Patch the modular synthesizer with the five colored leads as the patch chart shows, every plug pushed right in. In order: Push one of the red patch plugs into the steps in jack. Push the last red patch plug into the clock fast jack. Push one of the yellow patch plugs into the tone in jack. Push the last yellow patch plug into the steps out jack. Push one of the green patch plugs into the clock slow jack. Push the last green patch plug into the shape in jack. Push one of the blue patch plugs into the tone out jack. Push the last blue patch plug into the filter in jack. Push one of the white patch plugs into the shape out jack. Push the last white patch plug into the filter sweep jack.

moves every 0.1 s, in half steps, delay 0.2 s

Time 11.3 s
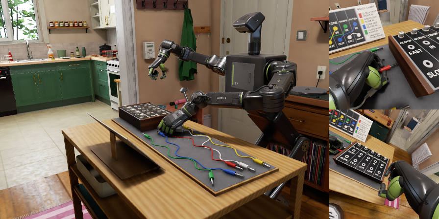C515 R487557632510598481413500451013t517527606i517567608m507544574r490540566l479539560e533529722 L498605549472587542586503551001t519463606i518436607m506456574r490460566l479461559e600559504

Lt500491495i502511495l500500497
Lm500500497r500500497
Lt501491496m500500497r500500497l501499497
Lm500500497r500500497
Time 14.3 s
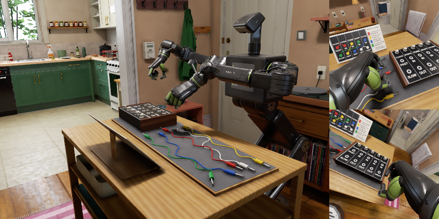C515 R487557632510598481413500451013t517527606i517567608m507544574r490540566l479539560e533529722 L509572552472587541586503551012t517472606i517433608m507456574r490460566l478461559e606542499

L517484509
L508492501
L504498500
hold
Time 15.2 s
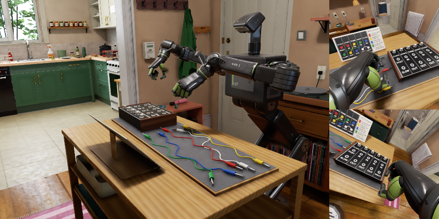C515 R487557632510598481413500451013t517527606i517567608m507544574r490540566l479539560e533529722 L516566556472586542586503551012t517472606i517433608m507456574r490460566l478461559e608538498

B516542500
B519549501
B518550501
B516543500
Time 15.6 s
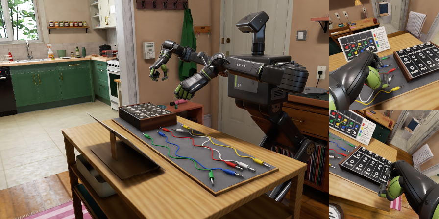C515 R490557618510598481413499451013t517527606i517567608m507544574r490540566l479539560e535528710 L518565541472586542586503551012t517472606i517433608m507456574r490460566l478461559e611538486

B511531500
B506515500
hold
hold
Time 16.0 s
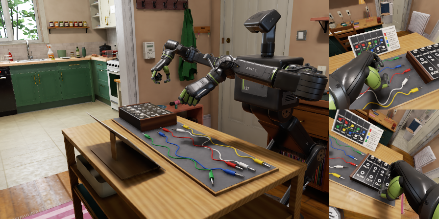C515 R493557598510598482413500451013t517527606i517567608m507544574r490540566l479539560e538529690 L521566522472586543586502552012t517472606i517433608m507456574r490460566l478461559e614538467

hold
hold
hold
hold
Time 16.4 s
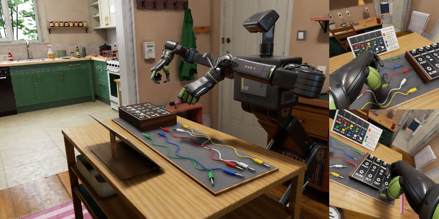C515 R492558601510598481413499451013t517527606i517567608m507544574r490540566l479539560e538529690 L521565525472587542586503551012t517472606i517433608m507456574r490460566l478461559e614538466

hold
hold
hold
R512498477 L506484494
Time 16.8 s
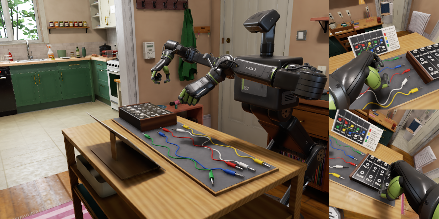C515 R492557600510598481413500451013t517527606i517567608m507544574r490540566l479539560e538529689 L521566523472586542586503551012t517472606i517433608m507456574r490460566l478461559e614538466

R522498450498498498500 L511466487
R534498425496496498500 L518448476
R541498410496498496500 L524436470
R542500402496498496500e467454438 L537430455
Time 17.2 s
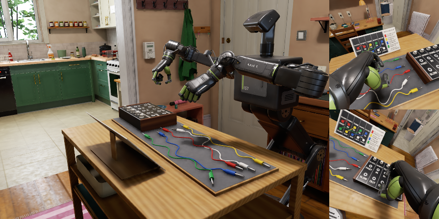C515 R496558591511597480414500449013t517527606i517567608m507544574r490540566l479539560e535525685 L522560521472586542586503551012t517472606i517433608m507456574r490460566l478461559e616536465

R542500400494496498500e471452432 L550434442
R544500402494496498500 L565460429
R544502402494498496500 L576484422
R542502402494498496500 L580502419e603518482
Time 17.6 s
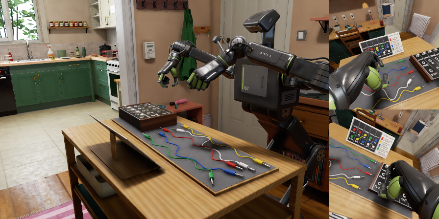C515 R503558572514596477415500447013t517527606i517567608m507544574r490540566l479539560e530518674 L530548511472586542586503552012t517472606i517433608m507456574r490460566l478461559e624532463

R542502402494496496500 L580506419e606518490
R541504404494496498500 L580508421e606524496
R541506406494496498500 L580510421e603524504
R541504404494498496500 L580512421500500500500
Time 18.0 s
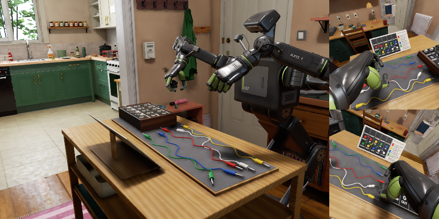C515 R513559550517595474416500445013t517527606i517567608m507544574r490540566l479539560e524511656 L547548493472586542586503552012t517472606i517433608m506456574r490460566l478461559e645536459

R541508406496498496500e498490404 L580514423
R541506404494496498500e502488404 L580512423
R539510405494496498500e505498405 L578512424
R539510407494498496500e509506407 L578514424
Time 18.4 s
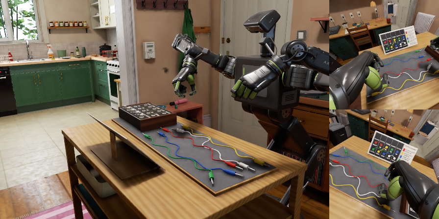C515 R522560529520594471418500443013t517527606i517567608m507544574r490540566l479539560e522508635 L564552476472586542586503552012t517472606i517433608m507456574r490460566l478461559e667540462

R539512407494498496500e515510409 L578516424500500500500
R541512406492496499500e519514408 L578516426
R541516406494496498500e523520408 L577516428
R539518409494498496500e527526410 L562512441
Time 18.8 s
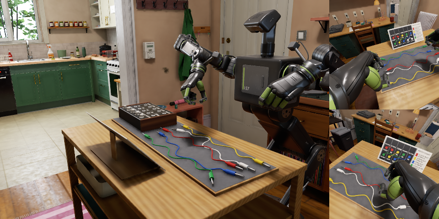C515 R530563507523592468419500441013t517527606i517567608m507544574r490540566l479539560e524508615 L581555459472586542585503552012t517472606i517433608m507456574r490460566l478461559e683543467

R539522409494498496500e531530411 L543508460
R539524409492496499500e529548413 L523502482
R539528409492496499500e527574416 L508500495
R539536413494496498500e530594421
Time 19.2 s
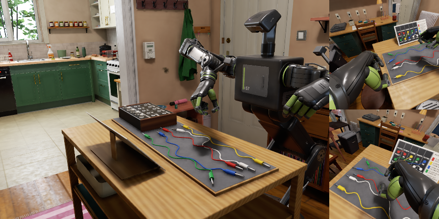C515 R539568486526590465421499439013t517527606i517567608m507544574r490540566l479539560e530514596 L593558447472586542586502552012t517472606i517433608m507456574r490460566l478461559e690544472

R538542417494496498500e538598427
R531546431492498499500e539586441
R522548448492498497500
R513540467
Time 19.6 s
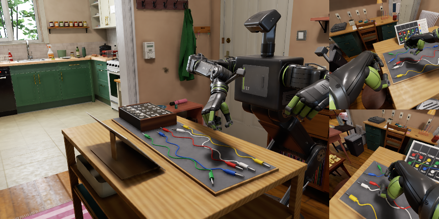C515 R547577467529588463423499437013t517527606i517567608m507544574r490540566l479539560e536532578 L593558446472586542586502552012t517472606i517433608m507456574r490460566l478461559e690544472

R507530483
R504516494498500500500 L500496504
hold
hold
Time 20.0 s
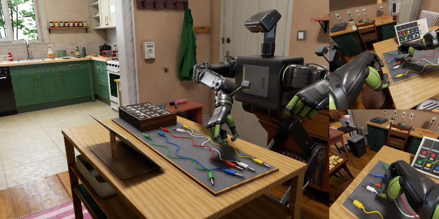C515 R550585460530587461423498436013t517527606i517567608m507544574r490540566l479539560e542542572 L593558446472586542586502552012t517472606i517433608m507456574r490460566l478461559e690544472

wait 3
R500498504
R500498506 L498498506
R498498506
hold
hold
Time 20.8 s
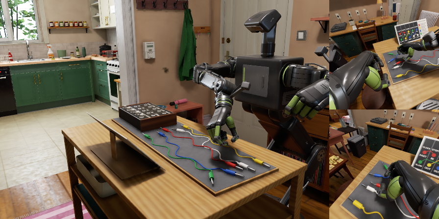C515 R549586460530587460423498436013t517527606i517567608m507544574r490540566l479539560e542542572 L593558447472586542586502552012t517472606i517433608m507456574r490460566l478461559e690544472

R502498504
R502502504
R506528506e502530498 Le500498500
R509554507e502558502
R509560507e504554502
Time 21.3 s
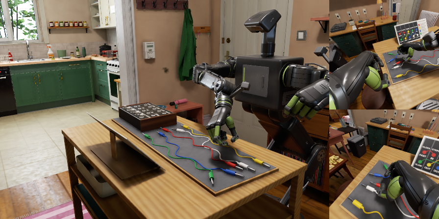C515 R549586460530587460423498436013t517527606i517567608m507544574r490540566l479539560e542542572 L593558447472586542586502552012t517472606i517433608m507456574r490460566l478461559e690544472

R506548506e508532495
R506526506
R504506504
hold
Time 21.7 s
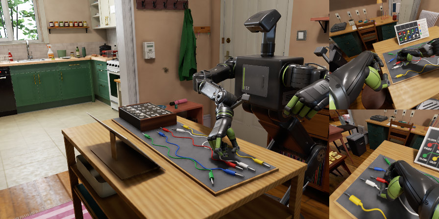C515 R551598461530587460423498436013t517527606i517567608m507544574r490540566l479539560e542552572 L593558447472586542586502552012t517472606i517433608m507456574r490460566l478461559e690543472

hold
hold
R498502496
R495508490498500500500
R495514490498502500500
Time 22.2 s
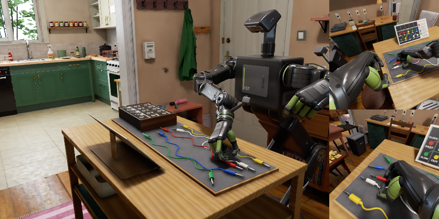C515 R551599461530587460423498436013t517527606i517567608m507544574r490540566l479539560e543553572 L593558447472586542586502552012t517472606i517433608m507456574r490460566l478461559e690543472

R495518492
R498518496
R500514498t500505500i500495500
R500510500
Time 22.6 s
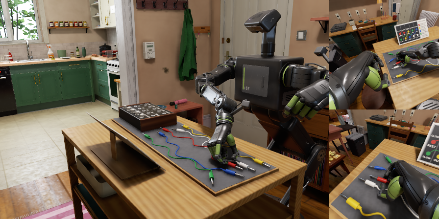C515 R550603459530586460422497437013t517527606i517567608m507544574r490540566l479539560e545555570 L593558447472586542586502552012t517472606i517433608m507456574r490460566l478461559e690543472

R500506502
R500502504i500495500
Rt500502500i501495500
Rt500502500i501495500
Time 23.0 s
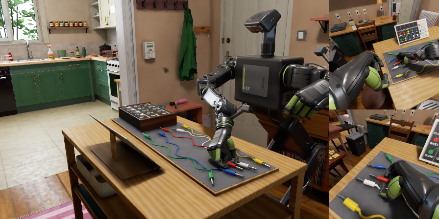C515 R550605458530586460422497437008t517530606i518562608m507544574r490540566l479539560e546557570 L593558447472586542586502552012t517472606i517433608m507456574r490460566l478461559e690543472

Rt500504500i501495500
Rt500502500i500499500
Rt500505498i500495498m500500499r500500499l500500499
R500498502t501510495i502491494m500500497r500500497l500500497
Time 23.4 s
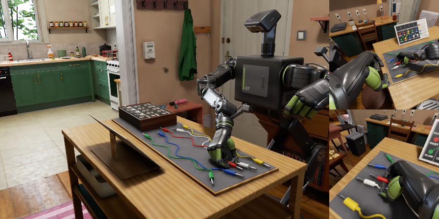C515 R550605458530586460422497437004t518531607i519558608m507544574r490540566l479539560e546557570 L593558447472586542586502552012t517472606i517433608m507456574r490460566l478461559e690543472

R498482504500498502500t501513494i503488493
R498460506502498506500i502488493m500500497r500500497
R495434512505494512500t501508496i499491495m500500497r500500497l501501497
R490416523508490519500t502505497i493497498m500500497
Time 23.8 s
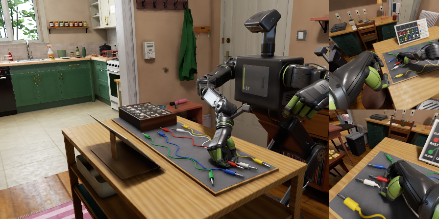C515 R550604458530587460423497437002t518533606i522557608m507544572r490540564l479539557e546556570 L593558447472586542586502552012t517472606i517433608m507456574r490460566l478461559e690543472

R479408540510488525500i494496498m500500497r500500497
R470410555512486527500m500500497r500500497l500500498
R461420569512486529500t501505497i501492496m500500497l500500498
R456432580512486529500t500506497i502491495m500500497r500501497l500500498e454440552
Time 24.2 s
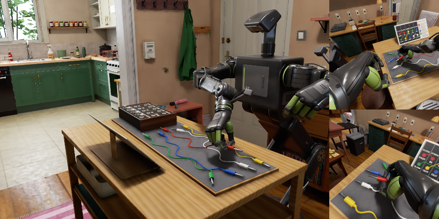C515 R547588463520592466428490432002t517534606i519557608m507544569r490540561l479540555e541546572 L593558447472586542586502552012t517472606i517433608m507456574r490460566l478461559e690543472

R451446586514484529500t500508496i502489493m500500497l500501498e455444560
R449458590514484529500t500509496e457454566
R447468594514486529500t500510495i501488493m500501498r499501499e460460571
R445474597514486527500i503487492l500501499
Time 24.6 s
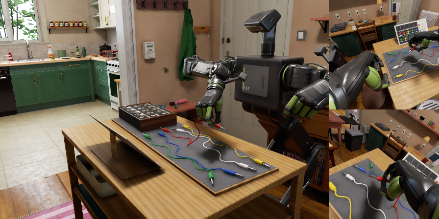C515 R535572481500597478440482422001t517534606i519557608m507544564r491541557l479541552e528531588 L593558447472586542586502552012t517472606i517433608m507456574r490460566l478461559e690543472

R445478597514484527500r499502499
R445486597514486529500
R445490597512486529500e476476582
R445492597512484527500e481478586
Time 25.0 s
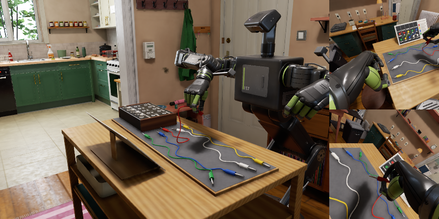C515 R524568499483597485452479415002t517534606i518557608m507545563r490542556l478542551e522526602 L593558447472586542586502552012t517472606i517433608m507456574r490460566l478461559e690544472

R446494599514484527500e483488590
R446498599514486529500t500508496i503489493e489492589
R443500597512486529500t500510495i503488492e493496593
R443498597512486529500t499506497i500491495e497502594
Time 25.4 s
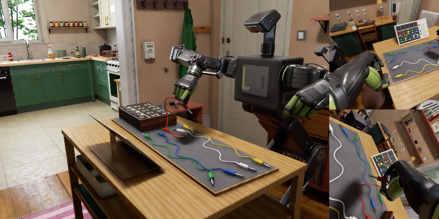C515 R512566520463593491466478408002t517534606i518557608m507545563r490543556l478542551e517522621 L593558447472586542586502552012t517472606i517433608m507456574r490460566l478461559e690543472

R443500597512486529500t501504498i496496498e504504596
R444504599514486527500i501493497
R443504597512486527500
R443504595512484529500
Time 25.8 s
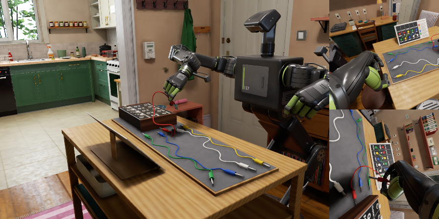C515 R499566541444583495481481404002t514534607i518557608m507545563r490543556l478542551e517522642 L593558447472586542586502552012t517472606i517433608m507456574r490460566l478461559e690543472

R441508595512484529500e528522594
R441510593512486529500e533522590
R446514582512486529500e532526574
R453518566512486527500e527528558
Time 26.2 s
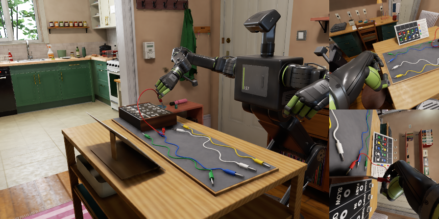C515 R485567562428569495495488401002t515534607i518557608m507545563r490543556l478542551e521527664 L593558447472586542586502552012t517472606i517433608m507456574r490460566l478461559e690543472

R463522543510488523500e517524535 L500496502
R474524524508492519500e507518517
R487516511505496510500
R494504504502498504500
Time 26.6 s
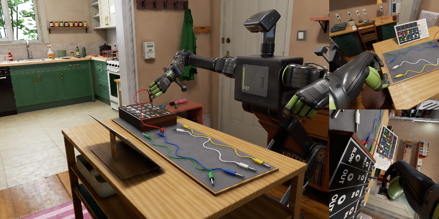C515 R475570576416554493506497400002t515534607i518557608m507545563r490543556l478542551e527533677 L593558447472586542586502552012t517472606i517433608m507456574r490460566l478461559e690543472

R500498502
hold
hold
hold
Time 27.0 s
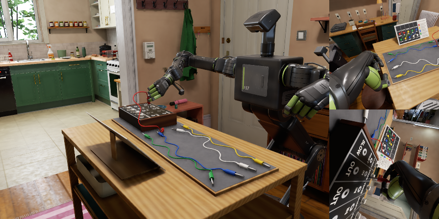C515 R473572577414550493509500400002t515534607i518557608m507545563r490543556l478542551e527534677 L593558447472586542586502552012t517472606i517433608m507456574r490460566l478461559e691543472

hold
hold
R500498500
R500500498
R500500500
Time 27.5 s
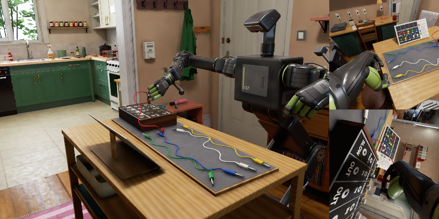C515 R473572577414550493509500400002t515534607i518557608m507545563r490543556l478542551e527534677 L593558447472586542586502552012t517472606i517433608m507456574r490460566l478461559e691543472

hold
hold
R498504500490500505500
R498508498481500512500
R498512498477500514500t501505497i501493496
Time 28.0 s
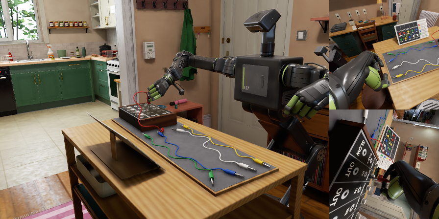C515 R473572577414550493509500400002t515534607i518557608m507545563r490543556l478542551e527534677 L593558447472586542586502552012t517472606i517433608m507456574r490460566l478461559e691543472

R498512498477498512500t501504497
R498510500487498507500
R498508502
R500508500
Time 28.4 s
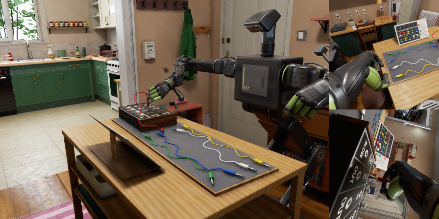C515 R472575576410541485510486401002t515534607i518557608m507545563r490543556l478542551e528542680 L593558447472586542586502552012t517472606i517433608m507456574r490460566l478461559e691543472

R500512500
R500512502
R500512502
R500508502
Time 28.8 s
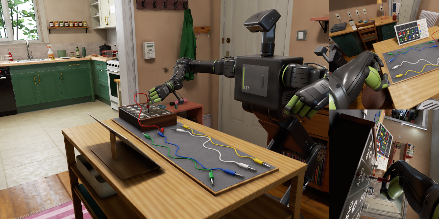C515 R472577576409539485510485402002t515534607i518557608m507545563r490543556l478542551e528544680 L593558447472586542586502552012t517472606i517433608m507456574r490460566l478461559e691543472

hold
hold
hold
R498504502501500488500t502507496i502491494
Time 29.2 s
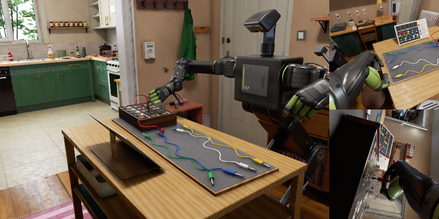C515 R472579576409539485510485402002t515534607i518557608m507545563r490543556l478542551e528545679 L593558447472586542586502552012t517472606i517433608m507456574r490460566l478461559e691543472

R498508502504500474500i502490494
R498512500505502467500
R498516500505502467500t502509495i502489493
R496520502505500467500t503511494i503487492
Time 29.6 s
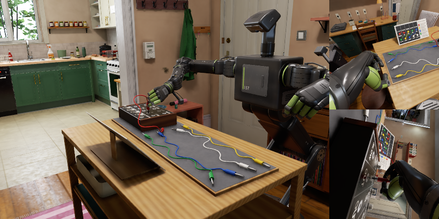C515 R472580576413548485509485402002t514534607i518557608m507545563r490543556l478542551e527543679 L593558447472586542586502552012t517472606i517433608m507456574r490460566l478461559e691543472

R498522502506500469500t505515492i503486492
R498528502504500480500t506516491i504484490
R496534502t507518490i504482489
R496534502t507519489i504482488
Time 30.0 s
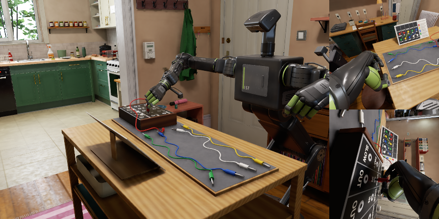C515 R472582576426566487505487401002t513534606i518557608m507545563r490543556l478542551e526536676 L593558447472586542586502552012t517472606i517433608m507456574r490460566l478461559e691543472

R496526500
R496524500
hold
R498514500
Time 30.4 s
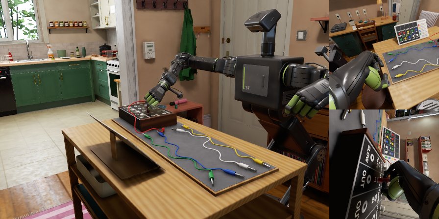C515 R472585576428568487505487401002t513534606i518557608m507545563r490543556l478542551e526536676 L593558447472586542586502552012t517472606i517433608m507456574r490460566l478461559e690543472

R498508502e500490496
R498506502e500490496
Re500500500
hold
